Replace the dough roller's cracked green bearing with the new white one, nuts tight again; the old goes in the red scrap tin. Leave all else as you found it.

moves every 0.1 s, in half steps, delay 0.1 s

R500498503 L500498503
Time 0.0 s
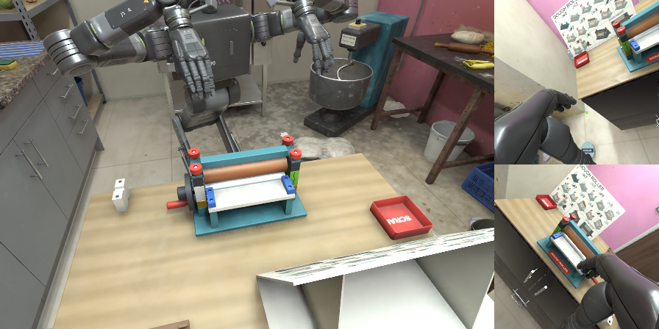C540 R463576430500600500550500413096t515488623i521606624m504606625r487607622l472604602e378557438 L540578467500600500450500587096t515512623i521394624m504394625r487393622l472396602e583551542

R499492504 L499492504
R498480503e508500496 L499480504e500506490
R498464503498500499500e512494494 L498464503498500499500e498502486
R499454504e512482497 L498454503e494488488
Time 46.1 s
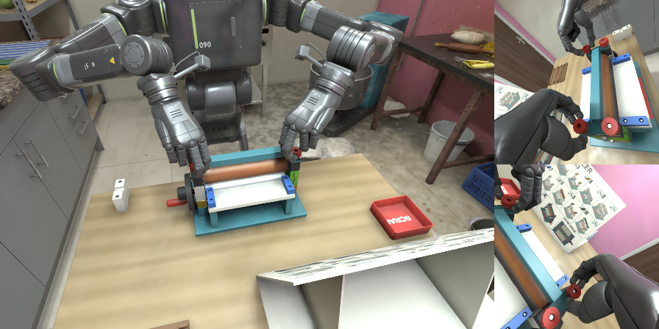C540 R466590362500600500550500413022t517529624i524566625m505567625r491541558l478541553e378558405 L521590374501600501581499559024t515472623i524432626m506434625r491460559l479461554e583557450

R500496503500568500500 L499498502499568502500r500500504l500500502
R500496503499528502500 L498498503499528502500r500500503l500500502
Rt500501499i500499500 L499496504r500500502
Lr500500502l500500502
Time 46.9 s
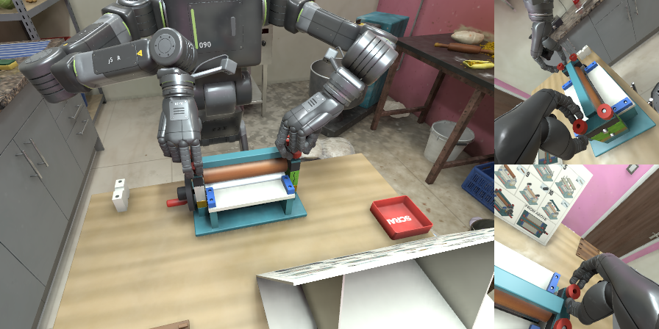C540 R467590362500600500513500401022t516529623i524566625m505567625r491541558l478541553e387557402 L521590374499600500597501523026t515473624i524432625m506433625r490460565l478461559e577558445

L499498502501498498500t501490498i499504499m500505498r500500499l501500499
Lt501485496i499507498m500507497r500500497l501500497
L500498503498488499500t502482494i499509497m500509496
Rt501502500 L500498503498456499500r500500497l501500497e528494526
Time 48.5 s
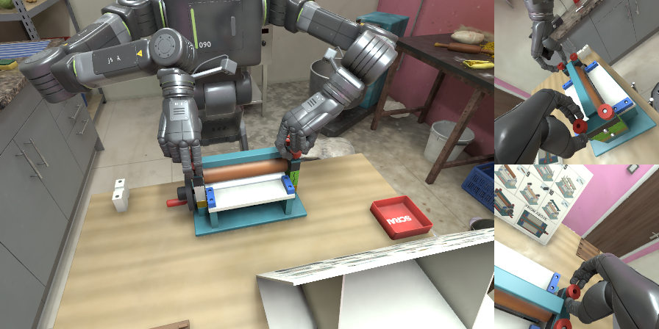C540 R467590362500600500513500401022t516529624i523566625m505567625r491541558l478541553e387557402 L521590373500600500597500523022t516470624i524433625m507433625r491460562l479461556e577557444

Rt500502499
hold
Ri501499499
hold
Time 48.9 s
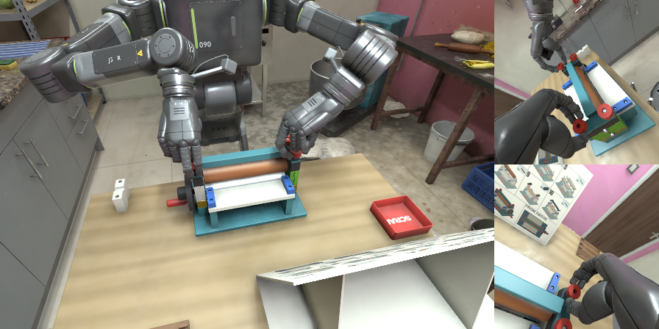C540 R467590362500600500513500401022t516529623i523566625m505567625r491541558l478541553e387557402 L521590373500600500597500523022t516470624i524433624m507433625r491460562l479461556e577557444

Rt499497501i501501500m501496500r500499508l501498507 Lt499499500i499502501m500504500r499500504l500500504
R500498503500498500500t499504499i500498500m501498499r500499507l501498506 L500498503500498500500
Rt500512497i499494499m500495498r499500503l500499502 Lt500501500i500503501m500501500
R499498502500498500500t501516496i499492499m500495498r500500497l500500497 L500500503500498500500t500497499i500501500m499502499
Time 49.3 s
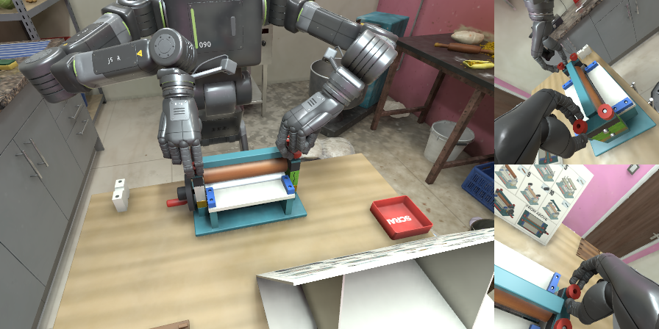C540 R467590362500600500514500401020t515529623i524565625m506565624r491540565l479539558e387557402 L521590373500600500597500524021t515471624i524434625m507435626r490460565l479461559e577557444

R499498502500476500500t501510498i499495499m500496499r500500497 L500500503500476500500t501489497i499504499m499505498r500500498l500500498e514494511
R499498502500436500500t501511497i499493498m500495498r500500497l501501498 L500498503500436500500t501482495i499507498m499509497r500500497
R499498502500410500500t501512497r500500497l501501498 L500498503498410499500t502482494i499509497m500510496l501500497
R499498502501406498500t499513496i499491498l501501498e456492519 L499498502500406500500t502485495r500500497l501499497
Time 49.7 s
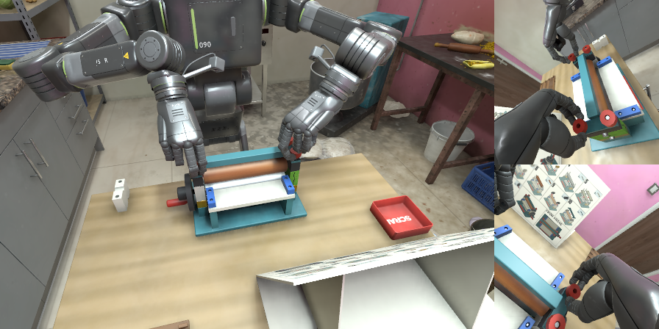C540 R466590362499600500544501410017t518532623i524565625m506563624r490540561l479540555e382557404 L521590374500600501585499553017t514467623i524435625m506436625r490460564l478461558e581556448

R500498503500408497500t496514495i499490497m500495498r500501497l500500498 L499498502499408502500t505488497i498507498m500508497r500500497e510506513
R503498502498406499500t492514495i498489496l500500498 L500496500499408502500t509486496m499509497l501500498e490540500
R502498504500408500500t493512496 L498496503499408502500r500500498l500500498e472550484
R499496502498430499500t495506498i500496499m500498499 L498496503500430500500t505494499i499503499m500503499r500500499l500500499
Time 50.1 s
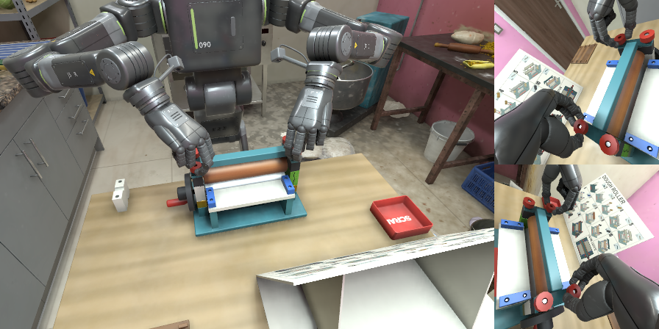C540 R467590362499600500591501458014t524534623i523564625m505562623r490541558l479540552e376556406 L521590374500600500533500595014t509466623i525436625m506439624r490460561l479460555e584559452

R497496500500464497500t499499500i501502501m500501500r500499501l500500501 L498496503500464500500t501501501i500501500m501497501r500500501l500500501
R498496503500510500500i501503501m500503501 L494496505501510498500t501503500i500500499m501495501
R499496504500548500500t491496502m501505502r500499503l500499503 L494498505501550498500t505502501i499499500m500497501r500500504l500500503
R499496504500548500500t488502500i499497499m501500501r500500507l500499506 L496498505500550500500t508496500i499502500m500501500r500500505l500501504
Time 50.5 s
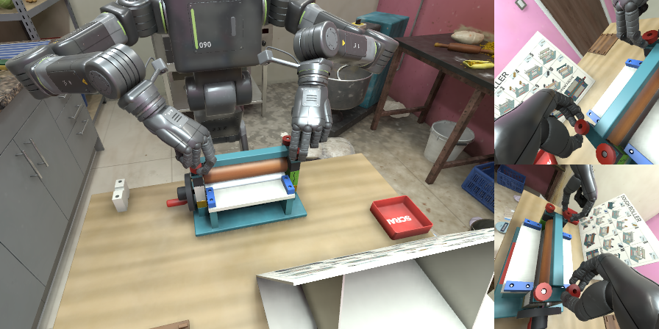C540 R467590362500600500595500469016t527533623i524566625m505563624r491540558l479540553e378557406 L521590374500600500520500598017t508468623i525435625m507437624r490460561l479460555e581562450

Rt492511497i499492498m501495498r499501504l500500503 Lt507488498i499506499m500505499r500499502l501500502
R500500500500500500500t498518494i498490498m500491497r499501499l500501499 L498498503502500501500t505482494i499510497m500509497r500499498l501499498
R498498499500492500500t500518494i499492498r500500497l501501498 L496498502502492501500t504481494i498512497r500500497l501499497
R497496500500484500500t500518494m500492497r500500497l501501498 L496498502500484500500t504482494i498511497m499508497r500500497
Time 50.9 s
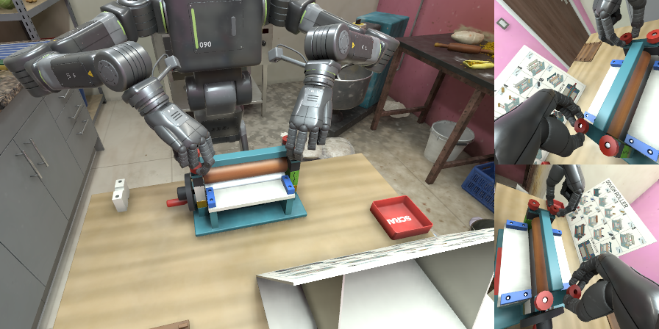C540 R467590362500600500590500456015t522532624i524563625m505563624r490541562l478540556e376556406 L521590374500600500534500594015t511466623i524434625m507439625r490459563l479460557e582562452

R497496500500474500500r500501497l501501498 L495496504500476500500t504483495m499507497r500500497l500500498
R497494500498470499500t499517494m500492497 L496494502500470500500t505485495i498509497m499506497l500500498
R499492502498470499500r500501497l500500498 L496492502500470500500t505487496i499508498m500505498r500499497l500500498
R499492502500478500500 L496490502500478500500t506489497i499506498m500503499l500499498
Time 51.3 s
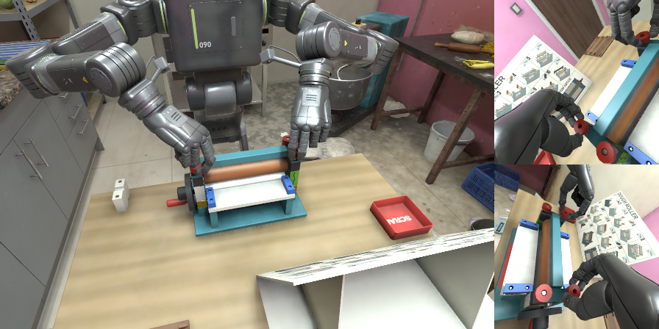C540 R466590362500600500596500473014t526534623i524564625m505562624r490541558l479541553e377557406 L521590374500600500517500599013t508466623i524435625m506440624r490460560l479460554e581562451

R500492503500490500500t496515495i498491498r500501498l500500498 Lt506490498r500499498l500499498
L496492502500496500500t506491498i499505499m500502499r500499498
Lt506492498i499505499m500501500l500499499
Rt497510497i499495498m501495498r500501499l500501499 Lt504493498i499505499m501500500r499499499l500499499
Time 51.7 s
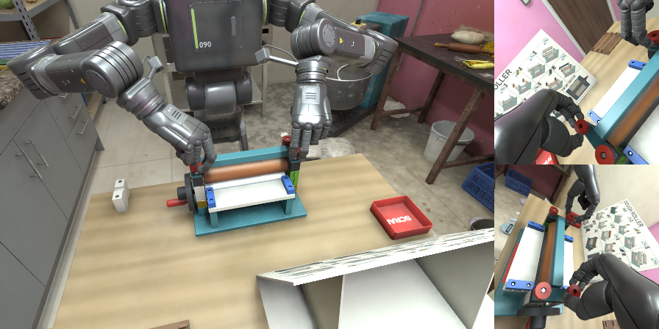C540 R467589362500600500598500480013t526534623i523563626m505562624r490542556l478541551e378557405 L521589374500600500510500600014t509466624i524435625m506440624r490458557l478459552e580562449

R497486500t497509497 L496484502500502500500t504494499
R496464499500498500500i499496498 L499464502500506500500t503494499i499505499
R486458492500496500500t497509497m500495498e501476496 L508454499500514500500
R472472481500496500500 L524460491500522500500m499500500l501501501
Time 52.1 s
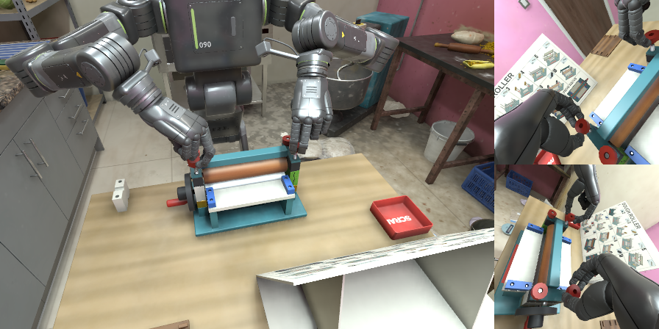C540 R466584361500600500598500481015t525533623i523564625m505562624r490543555l478542550e379555405 L521584373500600500513500599015t510467624i524434626m507440624r490458556l478458551e580561449

R454500465500494500500 L545490484500532500500t502495499i499504499r500500501
R437532450500490500500i500496499 L561524476500542500500t502496499m500499501
R430558443500488500500 L570558473500550500500t503496499i499503499r500500502l500500501
R434570445499488502500 L565576474499556502500t503497499m500501500l500500502
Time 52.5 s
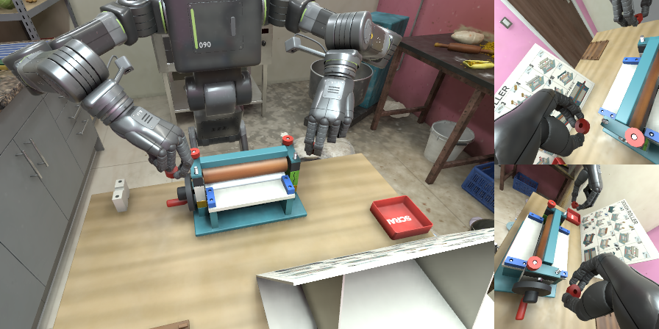C540 R455587352500600500599500487015t525533623i524564625m505563624r490543555l478542550e377555405 L532585369500600500539500592015t510467624i524434626m506439625r490458557l478459552e583560452

R434582451499486502500t499512496i499495499m500494497 L560590477499558502500m500501499
R441588456500486500500t500513496m500493497 L546598482498558499500t501496499i500505499l501501501
R449594462500488500500t500514496i499494499 L535602486498558499500t500492498i499507499m500502499l501500500
R458596469499488502500i499494498e536526492 L524600491498558499500t500487496i499509498m500504498r500500499l500500499
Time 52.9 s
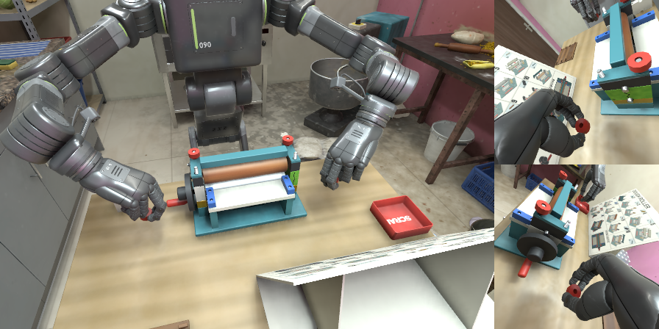C540 R442606341501600501600499497014t525534623i524564625m505562624r490543555l478542550e380562406 L543606364500600501574500567016t511467624i524434626m506440624r490458559l478459554e582567453

R471588478499490502500m501493497e539522492 L515588496498548499500t501486496m500505498r500500498l500499498
R484570491497492500500t497510497i499494498m501494497e533524492 L507568500498536499500t502488497r500499498
R494550498t498511496m501493497e524518495 L505548504498522499500t503491498i499507498m499503499r500499498
R497536500499498502500t496507498i499496499m500495498 L502534504t502494499i499505499m499502500l500500499
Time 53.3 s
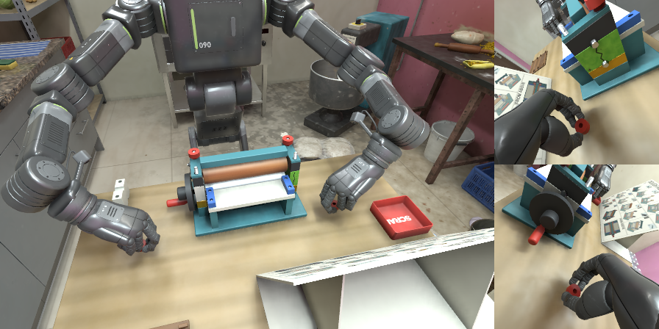C540 R436624336501600500600499504014t526534623i524564625m505562624r490543555l478542550e387567404 L546624363499600500592500540012t509465623i525435626m507440624r490457557l478458552e573573447

R500518503t498504499i499498500m500498499 L500518503t501497499i499502499m500501500
R502506504t500501500i500501500m499500500 Lt500499500i500499500m501500500r500501501l500500501
Rt501500500m500501500 Lt500500499m501499500l500500501
Rt501499500i500502500m500502500 Lt500501499i500498500m500498499
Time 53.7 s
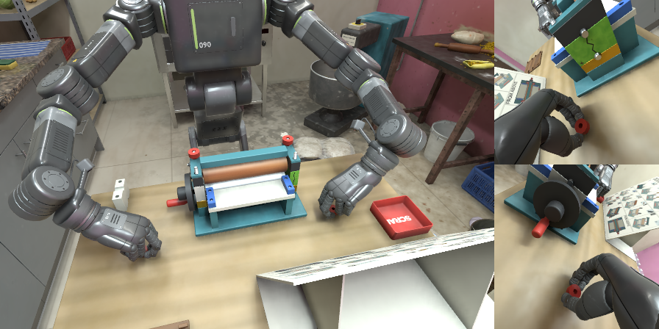C540 R436628336500600500600500504016t526533624i524564625m505563624r490543555l478542550e389569404 L546627363500600500592500538015t508466624i525434626m507440624r490458557l478458552e571574446

Rt500498500i500503500m501503500 Lt500502500i500498500m500497500
Rt500497500i500504500m500504500 Lt500503500i500497500m500496500
Rt495492500i500505500m501507501r500499502l500499501 Lt503509501i500494500m500492501r500501502l500500501
Rt492492500m501505501r500498506l501498505 L500498503t505509501i499497500m500493501r500503503l501503503
